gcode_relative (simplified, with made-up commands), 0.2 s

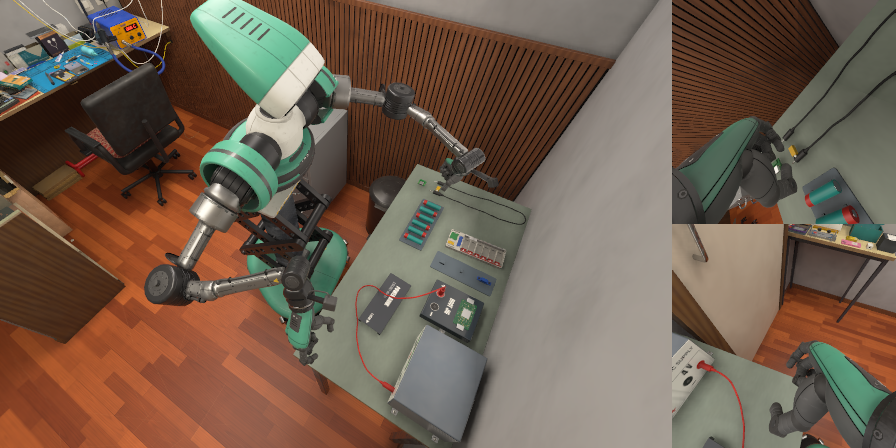R 401 -445 134, 46 17 -87, -13 -96 -26, 37, tips 15 11 114, 15 83 114, 6 44 74, -10 40 66, -22 39 59. L 556 245 69, -32 -14 -94, -9 -98 18, 10, tips 18 -29 106, 18 -65 108, 7 -43 74, -10 -40 66, -22 -39 60. Base. Camera 520 -607 945, -24 51 -83, 91 41 -2

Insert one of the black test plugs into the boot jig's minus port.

T2 G91 G1 X-6.2 Y25.9 Z-6.5 A4.7 B4.2 C5.3 S9.8
